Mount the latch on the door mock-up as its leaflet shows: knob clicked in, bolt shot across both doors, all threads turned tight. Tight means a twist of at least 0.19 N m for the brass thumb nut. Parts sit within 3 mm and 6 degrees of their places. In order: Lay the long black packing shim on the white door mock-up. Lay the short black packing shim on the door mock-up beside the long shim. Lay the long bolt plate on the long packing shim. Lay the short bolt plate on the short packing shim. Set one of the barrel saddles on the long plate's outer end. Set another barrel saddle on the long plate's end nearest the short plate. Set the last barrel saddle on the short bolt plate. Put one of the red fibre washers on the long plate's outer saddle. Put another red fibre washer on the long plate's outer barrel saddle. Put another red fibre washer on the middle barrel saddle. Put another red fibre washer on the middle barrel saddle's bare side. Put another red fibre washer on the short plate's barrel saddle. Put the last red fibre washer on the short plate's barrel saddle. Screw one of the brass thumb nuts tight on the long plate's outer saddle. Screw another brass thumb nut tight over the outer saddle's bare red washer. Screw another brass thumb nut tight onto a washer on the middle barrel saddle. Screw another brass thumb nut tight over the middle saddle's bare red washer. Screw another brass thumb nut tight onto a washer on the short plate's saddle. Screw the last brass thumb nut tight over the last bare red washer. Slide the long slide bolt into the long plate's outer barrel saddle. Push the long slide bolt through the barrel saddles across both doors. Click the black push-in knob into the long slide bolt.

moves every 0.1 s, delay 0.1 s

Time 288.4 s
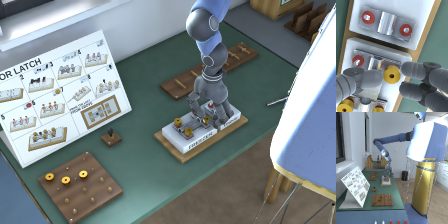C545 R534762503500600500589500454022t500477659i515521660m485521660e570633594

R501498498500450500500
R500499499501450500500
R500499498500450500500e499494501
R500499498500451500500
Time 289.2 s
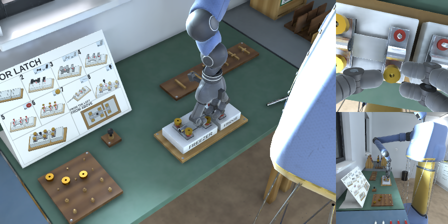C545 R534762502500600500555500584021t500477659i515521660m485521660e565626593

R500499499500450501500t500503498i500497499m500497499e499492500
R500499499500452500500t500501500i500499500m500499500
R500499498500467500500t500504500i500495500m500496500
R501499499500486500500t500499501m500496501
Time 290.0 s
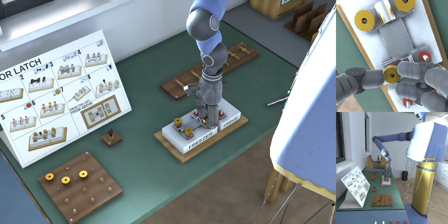C545 R534762503500600500482500598014t500479659i515516660m485514660e563624593

R500499498500516500500m500495500
R500499498500535500500m500494500
R500499498500547500500t500503499i500499499m500498498e508506503
R500499498500550500500t500510496i500493497m500492495
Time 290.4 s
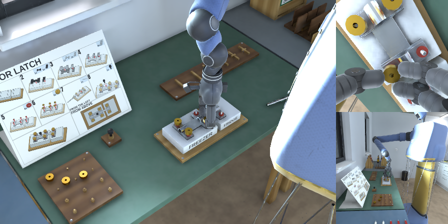C545 R534762503500600500514500599013t500479659i515517660m485512662e564626593

R500499498500550500500t500516491i500488494m500487491
R500499498500549500500t500519489i500486493m500483489e510507504
R500499499500549500500i500486492
R500499499500549500500t500519488i500485492m500481488
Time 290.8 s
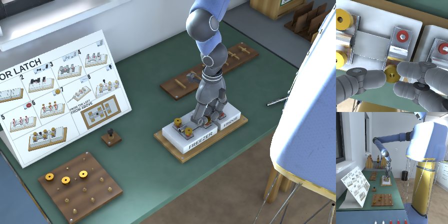C545 R534762502500600500576500565011t500481659i515516660m485513662e566629594

R500499499500549500500e508505502
R500499499500549500500
R500499499500549500500
R501499499500549500500e508506502
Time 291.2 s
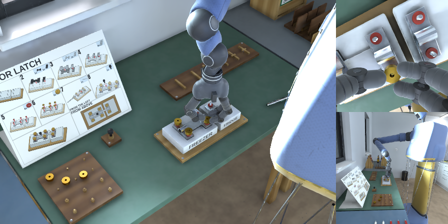C545 R534762502500600500600500499011t500481659i515515660m485513662e569632594

R501499499500549500500
R501499499500549499500
R501499499500549499500e509507503
R501499499500549500500e509504504
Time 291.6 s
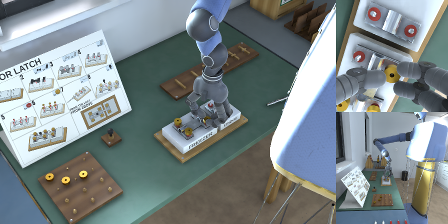C545 R534762502500600500575500433011t500481659i515515660m485513662e570634594

R501499499500549500500
R502499499500548500500
R502499499500549500500e510506503
R502499499499549500500
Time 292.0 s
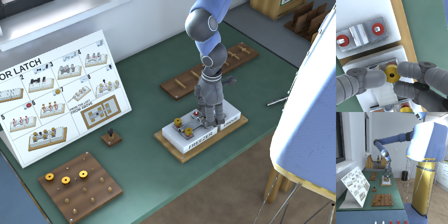C545 R534762502500600501513501401011t500481659i515515660m485513662e572637594

R502499499499549500500e510504502
R502499498500549500500
R502499498500549500500
R501499498500535500500
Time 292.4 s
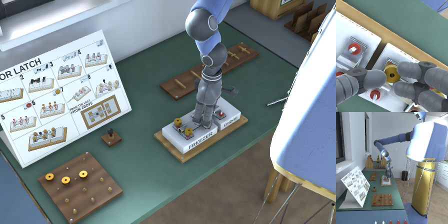C545 R534762503500600500444500417011t500481659i515515660m485513662e575639595

R502499498500515500500
hold
hold
R501499498500516500500e504499502
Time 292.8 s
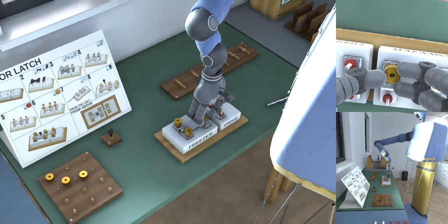C545 R534762503500600500427500432011t500481659i515516660m485513662e575640595

R501499498500533500500
R501499498500540500500
R501499498500538500500e507504502
R501499498500524500500
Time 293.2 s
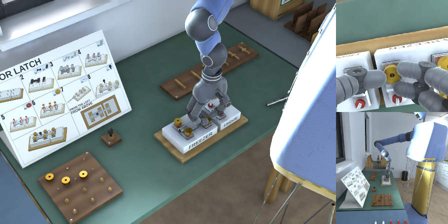C545 R534762503500600500405500470011t500481659i515516660m485513662e576641594

R501499498500509500500
hold
hold
Rt500515492i500488494m500486492
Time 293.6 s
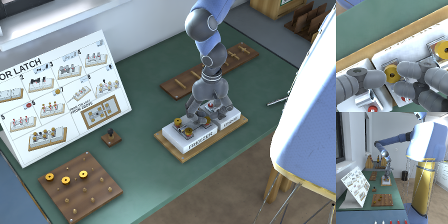C545 R534762503500600500401500485011t500481659i515516660m485513662e576641594

Rt500505497i500496498m500495497
Rt500499500i500501500m500501500
Rt500497500i500502500m500502500
Rt500496500i500504500m500504500
Rt500495500i500505500m500505500
Rt500498500m500508499
Rm500506498
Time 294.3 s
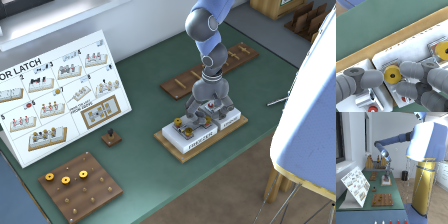C545 R534762503500600500401500484020t500476659i515520660m485518662e576642594

Rm500503498
Rt500501500
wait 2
R500499498500483500500
R500499498500467500500e502495503
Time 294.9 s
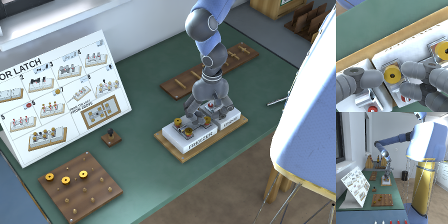C545 R534762503500600500402500482021t500477659i515521660m485521660e576641594

R500499499500460500500t500503499i500498500m500498500
R500498499500459500500t500502500
R501499499500458500500t500503498i500498499m500498499e501494502
R501499499500461501500t500499500i500497500m500497500
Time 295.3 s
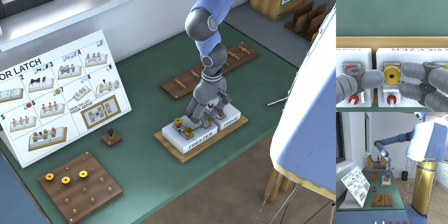C545 R534762502500600500428500431018t500479658i515520660m485520660e574639595

R500498498500475501500i500495500m500495500
hold
Ri500496500m500495500
Ri500495500m500495500
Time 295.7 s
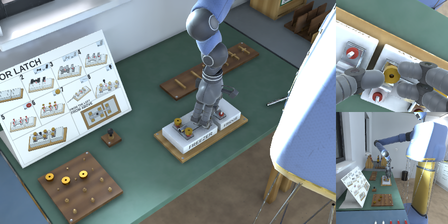C545 R534762502499600500452500412015t500478658i515515660m485516660e574639595

Rm500495500
R501499499501503500500t500502500i500499500m500499500
R501500500501516499500t500508497i500496497m500495497
R501500500500532499500t500514493i500491494m500490494e506502502
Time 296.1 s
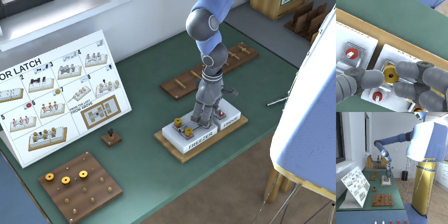C545 R534761502500600500444500417012t500479658i515513660m485514661e574639594

R501499500500540500500t500518489i500486491m500485490
R501499499500539500500
R501499499500525500500m500484490
R501499499500510500500
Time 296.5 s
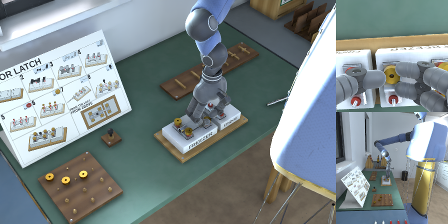C545 R534762502500600500412500453011t500480658i515514660m485515661e575641594

hold
hold
R501499499500520500500e505500502
R501499499500540500500
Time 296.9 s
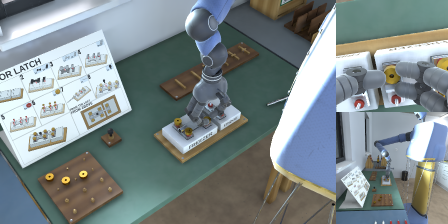C545 R534762502500600500407500464011t500480658i515514660m485515661e575641594

R501499499500549500500e508504502
R501499499500550500500
R501499499500538500500
R501499499500518500500
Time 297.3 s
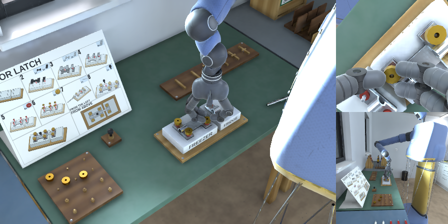C545 R534762502500600500404500529011t500480658i515514660m485515661e577643594

R501499499500505500500
hold
Rt500516490i500486492m500485491
Rt500508495i500493496m500492496
Rt500499500i500500501m500500501
Rt500498500i500502500m500502500
Rt500497500i500503500m500503500
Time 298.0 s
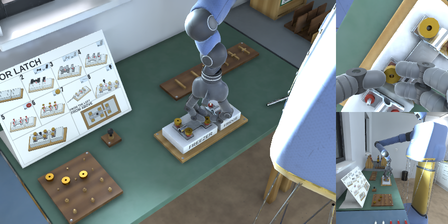C545 R534761502500600500406500533012t500480658i515514660m485515661e577643594

Rt500495500i500505500m500505500
Rt500497500i500505500m500505500
R500499499t500499500i500505500m500504500
Rt500501500
